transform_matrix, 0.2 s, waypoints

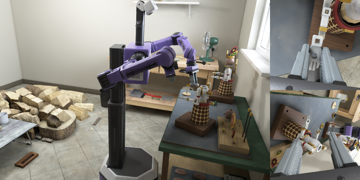R 269 -407 426, 21 75 -63, -22 67 71, 50. L 454 -89 289, 23 -18 -96, -58 -82 2, 23. Base. Camera 193 -1574 750, -10 93 -34, 99 11 3
right matrix: -0.952 -0.223 0.209 0.269 0.007 0.667 0.745 -0.407 -0.305 0.711 -0.633 0.426; gripper: 0.050
left matrix: 0.784 -0.577 0.230 0.454 -0.548 -0.817 -0.182 -0.089 0.293 0.017 -0.956 0.289; gripper: 0.023
base: 0.000 0.000 0.000

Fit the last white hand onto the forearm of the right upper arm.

right matrix: -0.952 -0.223 0.209 0.269 0.007 0.667 0.745 -0.406 -0.305 0.711 -0.633 0.426
left matrix: 0.787 -0.571 0.234 0.454 -0.539 -0.821 -0.190 -0.105 0.300 0.023 -0.954 0.268; gripper: 0.000
